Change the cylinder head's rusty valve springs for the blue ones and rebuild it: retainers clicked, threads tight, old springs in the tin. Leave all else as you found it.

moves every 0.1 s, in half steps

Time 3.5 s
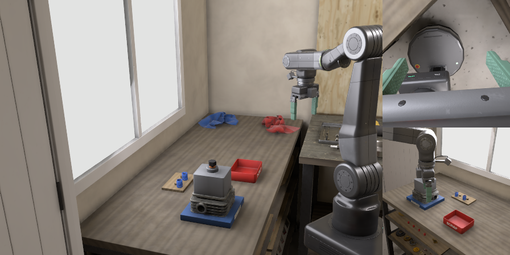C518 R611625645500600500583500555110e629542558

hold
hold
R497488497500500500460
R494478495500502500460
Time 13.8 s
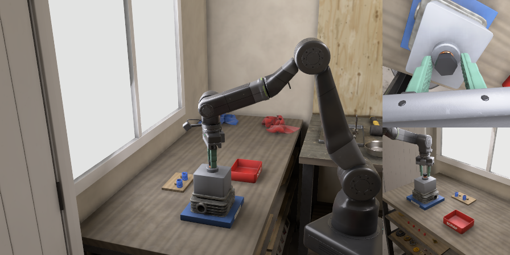C518 R514651592501600501486500599040e590550560

R503500500499608501500
R503500500500608500500
R503498500500608500500
R503498500501608501500
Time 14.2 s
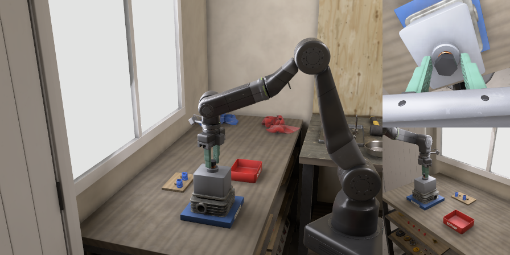C518 R514651592500600500569500572040e590550560

R503498500501606501500
R503498500500606500500
R501498501500608500500
R501500501500608500500
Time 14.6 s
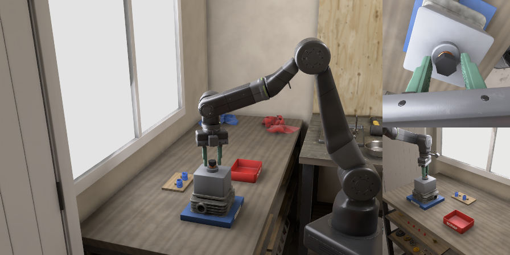C518 R514651592500600500600500500040e590550560

R503498500499608501500
R503498500500608503500
R503498500501600501500
R503498500500562500500
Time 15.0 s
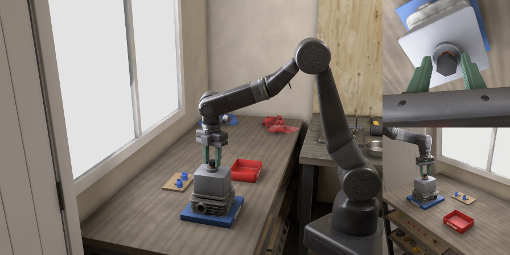C518 R514651592500600500571500429040e590550560

R503498500500522500500
hold
R503500500500500500460
hold
hold
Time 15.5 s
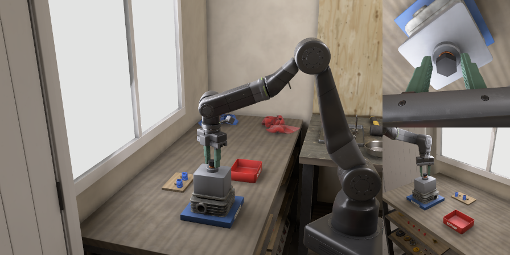C518 R514652592500600500563500423040e590550560

hold
hold
hold
hold
hold
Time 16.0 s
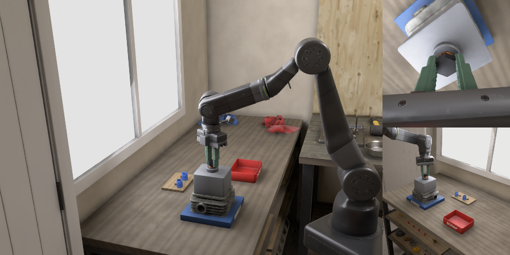C518 R514652592500600500563500423025e590550560

R501498501500454500500
R501498501500410500500
R501498501500394500500
R503498500500392500500
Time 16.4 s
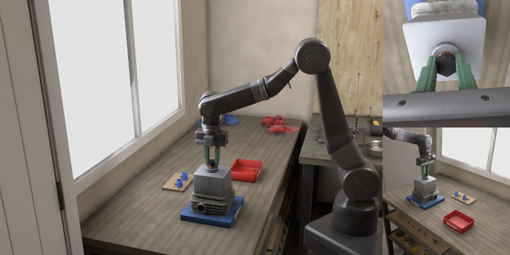C518 R514652592500600500594500465025e590550560

R503498500500392500500
R503498500500392500500
R503498500500394500500
R503498500500394500500
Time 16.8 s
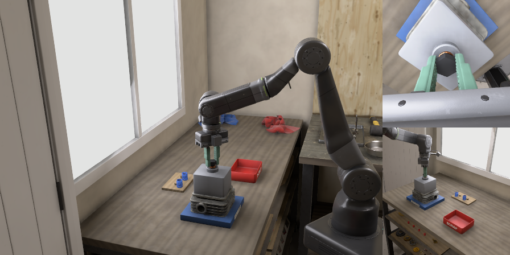C518 R514651592500600500585500552025e590550560

R503498500500392500500
R503498500500392500500
R503498500500392500500
R503498500501392499500
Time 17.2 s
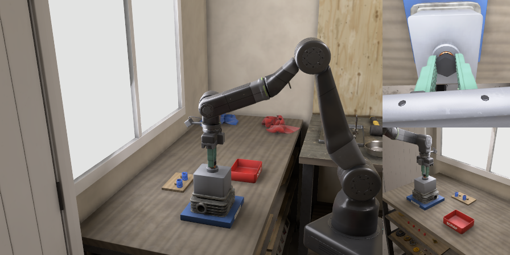C518 R514651592500600500531500595025e590550560

R504498501501392499500
R504498501501392499500
R504498501501392499500
R504498501501394499500
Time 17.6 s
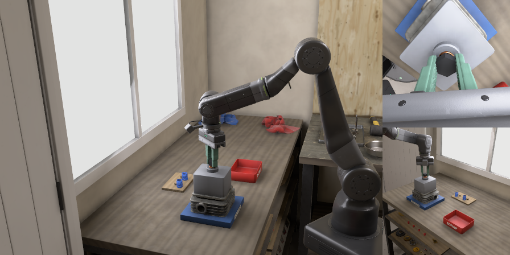C518 R514651592500600500444500583025e590550560

R504498501501394499500
R503498503501392499500
R503498503501392499500
R503498503501392499500
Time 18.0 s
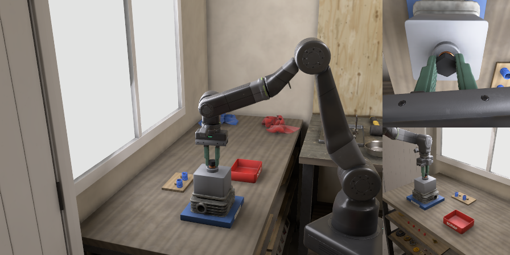C518 R514651592500600500402500518025e590550560

R503498503501392499500
R503498503501392499500
R503498503501392501500
R501498501501392501500
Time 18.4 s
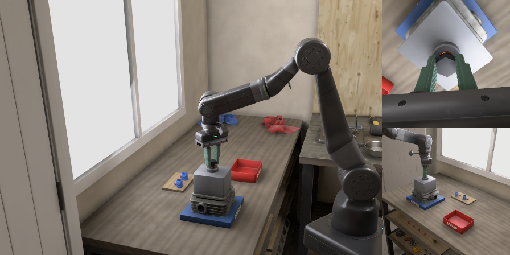C518 R514651592500600500419500441025e590550560

R501498501501392501500
R501498501501400501515
R501498501501438501500
R501498501501478501500
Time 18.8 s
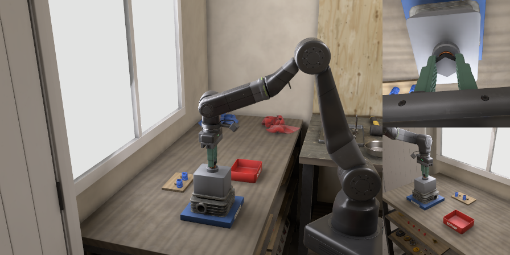C518 R514651592500600500465500406025e590550560

hold
hold
R501498501500500500500
R503498500500508500500
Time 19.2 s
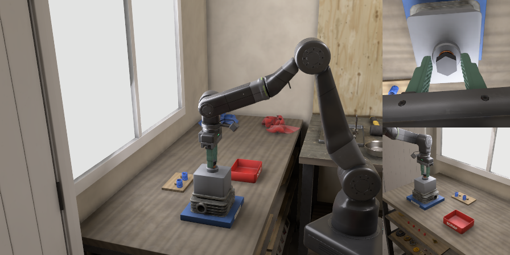C518 R514651592500600500464500407040e590550560

R503500500500544500500
R503498500500584500500
R503498500500604500500
R503498500501608501500
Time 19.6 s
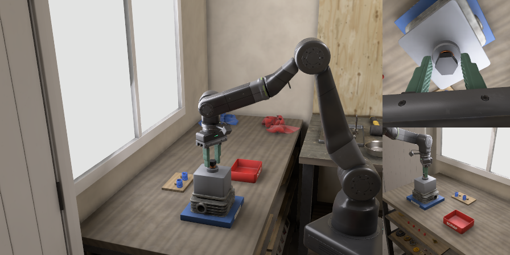C518 R514651592500600500417500445040e590550560

R503500500501608501500
R503498500500608500500
R501498501500608500500
R501498501500606500500
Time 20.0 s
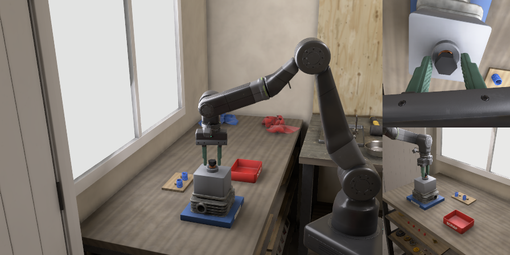C518 R514651592500600500401500512040e590550560

R503500500500606500500
R503500500500608500500
R503498500500608500500
R503498500500608500500
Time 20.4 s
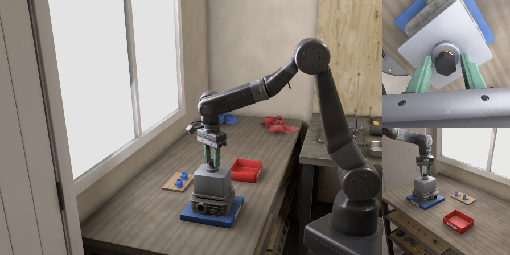C518 R514651592500600500448500585040e590550560

R503498500501608501500
R503498500501606501500
R503498500500606500500
R503498500499608501500
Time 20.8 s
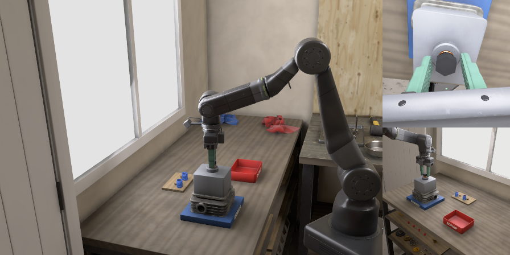C518 R514651592500600500525500597040e590550560

R503500500499608501500
R503498500500608500500
R501498501500608500500
R503498500500606500500
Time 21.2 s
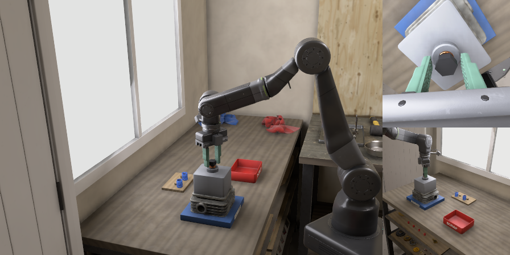C518 R514651592500600500588500548040e590550560

R503500500500606500500
R503500500500608500500
R503498500501608501500
R503498500501608501500
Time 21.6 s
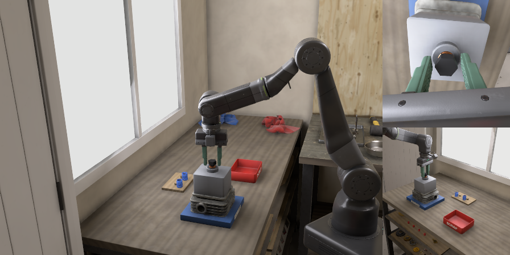C518 R514651592500600501596500470040e590550560

R503498500500608500500
R501498501500600500500
R501498501500562500500
hold
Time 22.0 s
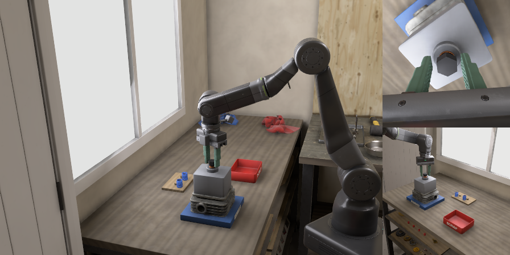C518 R514651592501600500564500423040e590550560

hold
R503500500501500501460
hold
hold
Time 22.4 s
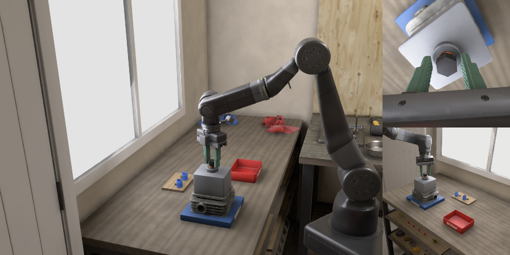C518 R514651592500600501564500423040e590550560

hold
hold
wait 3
R501498501499456501500
R501498501500410500500
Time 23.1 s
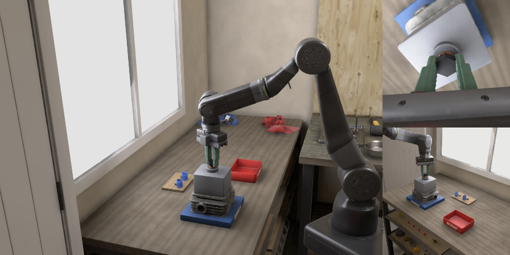C518 R514651592500600501567500425025e590550560

R501498501500394500500
R503498500500392500500
R503498500499392499500
R503498500499392499500
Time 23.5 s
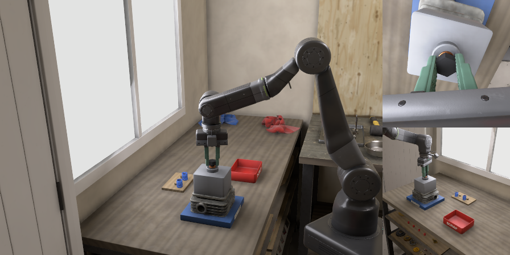C518 R514651592500600501600500495025e590550560

R503498500499392499500
R503498500499392499500
R503498500499394499500
R503498500500394497500
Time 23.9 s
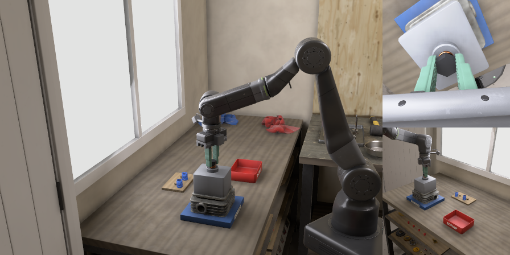C518 R514651592499600500566500575025e590550560

R503498500500392497500
R503498500501392499500
R504498501501392499500
R504498501501392499500
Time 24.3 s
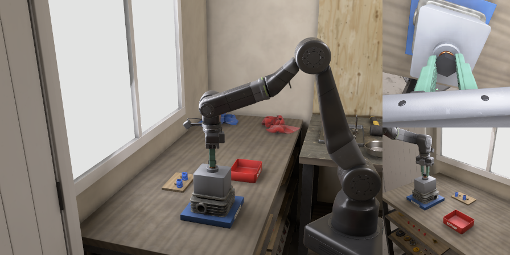C518 R514651592499600500491500600025e591550560

R504498501501392499500
R504498501501392499500
R503498503501392499500
R503498503501392499500
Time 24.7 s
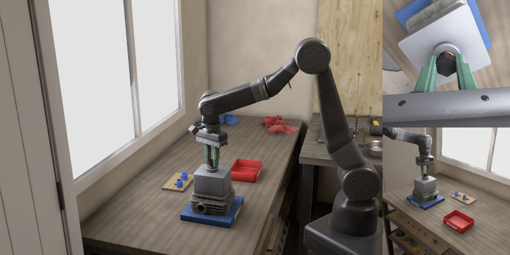C518 R514651592500600499422500563025e590550560

R503498503503394500500
R503498503503394500500
R503498503503392500500
R501498501503392500500
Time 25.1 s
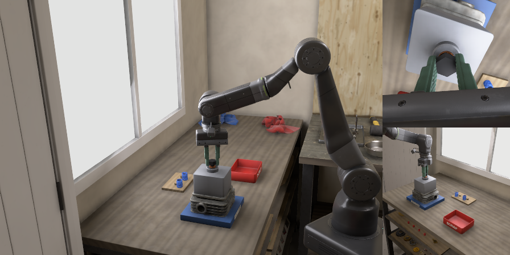C518 R514651592500600499401500488025e590550560

R501498501501392501500
R501498501501392501500
R501498501501392501500
R501498501501400501515
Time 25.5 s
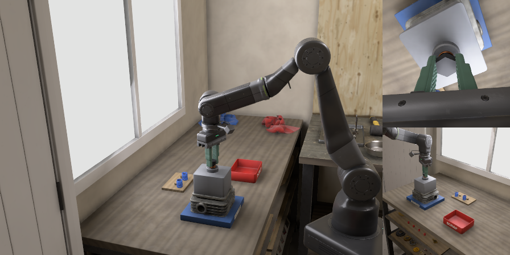C518 R514651592500600500433500426025e590550560

R501498501501438501500
R501498501501478501500
R501498501501496501500
hold
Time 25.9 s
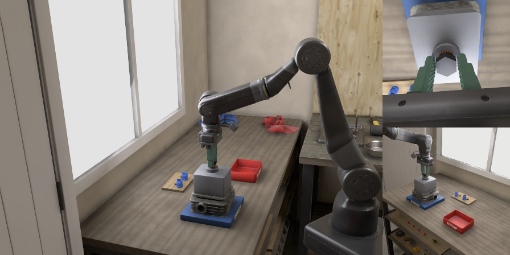C518 R514651592501600500465500406031e590550560

hold
R503498500500508500500
R503498500500544500500
R503498500500584500500
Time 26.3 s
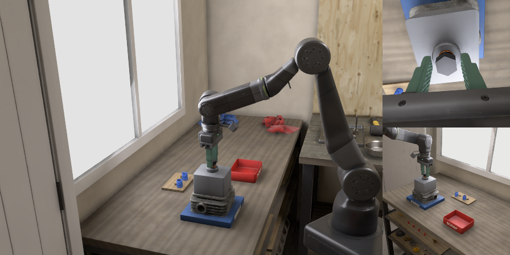C518 R514651592500600500452501412040e590550560

R503498500500604500500
R503500500501608501500
R503500500501608501500
R503498500500608500500
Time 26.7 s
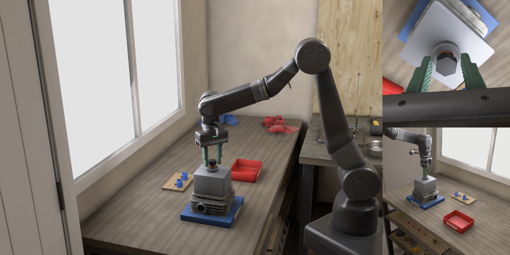C518 R514651592500600501404500472040e590550560

R501498501499608501500
R501498501500606500500
R503498500500606500500
R503498500500608500500
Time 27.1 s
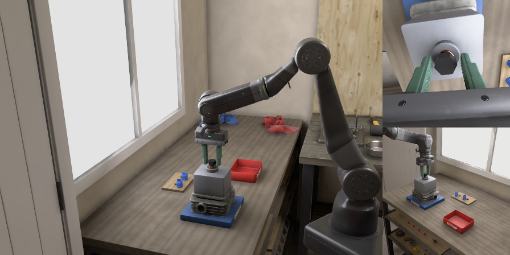C518 R514651592500600500409500540040e590550560

R503500500501608501500
R503500500501608501500
R503498500500608500500
R503498500500606500500
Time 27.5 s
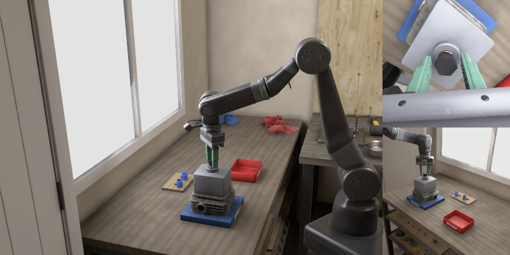C518 R514651592500600501476500597040e590550560

R503498500500606500500
R503498500499608501500
R501498501499608501500
R503498500500608500500
